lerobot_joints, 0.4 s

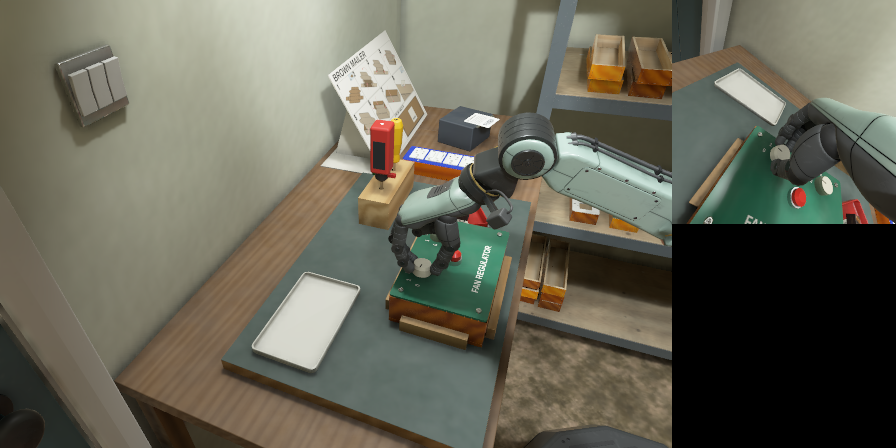R joints -73 0 113 -8 -77 13, 231 468 119, -1 0 -100, 51 86 -1, 23, tips 20 35 149, 31 76 149, 8 78 150, -14 51 67. Torso joints 742. Base. Camera -341 648 649, 80 -5 -60, -10 -99 -6
{"j1.pos": -73.1, "j2.pos": 0.3, "j3.pos": 112.7, "j4.pos": -8.1, "j5.pos": -77.3, "j6.pos": 13.1, "grip.pos": 20, "thumb_x.pos": 20.4, "thumb_y.pos": 35.0, "thumb_z.pos": 148.5, "index_x.pos": 31.2, "index_y.pos": 76.4, "index_z.pos": 149.3, "middle_x.pos": 7.8, "middle_y.pos": 77.8, "middle_z.pos": 149.8, "ring_x.pos": -14.3, "ring_y.pos": 51.4, "ring_z.pos": 66.9, "t1.pos": 742.5, "forward.pos": 0.0, "left.pos": 0.0, "turn_left.pos": 0.0}

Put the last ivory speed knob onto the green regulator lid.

{"j1.pos": -73.3, "j2.pos": 0.1, "j3.pos": 112.5, "j4.pos": -8.4, "j5.pos": -76.7, "j6.pos": 13.4, "grip.pos": 7, "thumb_x.pos": 21.2, "thumb_y.pos": 53.3, "thumb_z.pos": 143.3, "index_x.pos": 29.8, "index_y.pos": 68.5, "index_z.pos": 147.0, "middle_x.pos": 7.5, "middle_y.pos": 69.2, "middle_z.pos": 146.7, "ring_x.pos": -14.3, "ring_y.pos": 51.5, "ring_z.pos": 66.8, "t1.pos": 742.4, "forward.pos": 0.2, "left.pos": 0.0, "turn_left.pos": 0.0}
